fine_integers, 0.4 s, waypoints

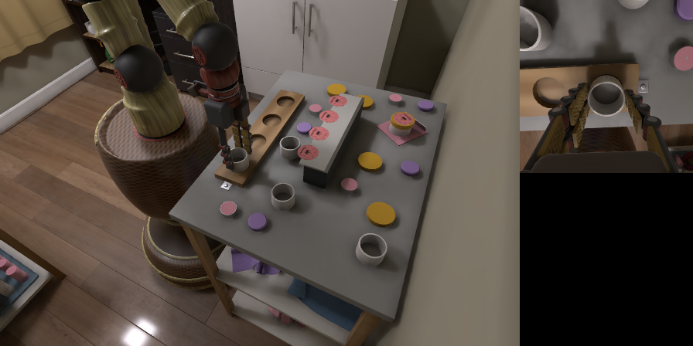R 322 -211 55, 1 -1 -100, -38 -92 1, 52. Base. Camera 476 -729 601, -12 64 -76, 99 10 -7
32239,-21140,5474,30742,-6079,106,5230,0,0,0

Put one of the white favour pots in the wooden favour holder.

32306,-21156,4580,30745,-6079,101,4850,17,8,1
